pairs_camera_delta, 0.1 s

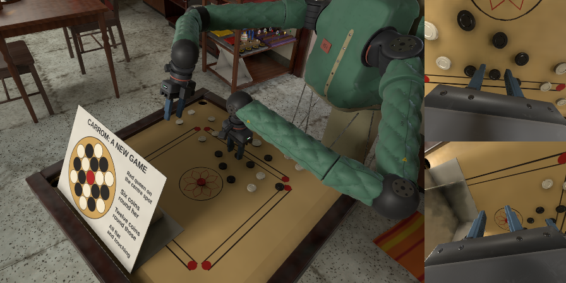R -130 -89 1046, -23 85 47, 66 -22 72, 42. L 83 39 1140, -3 75 66, -61 -54 59, 42. Base. Camera 819, 2 -75 -66

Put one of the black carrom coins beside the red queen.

R: position x=+25 y=-9 z=+53 rotation rx=+2.9 ry=+2.0 rz=-2.2 | L: position x=+16 y=-6 z=+18 rotation rx=+0.2 ry=-0.5 rz=-0.8 | base forward=+0 left=+0 turn_left=+0.0
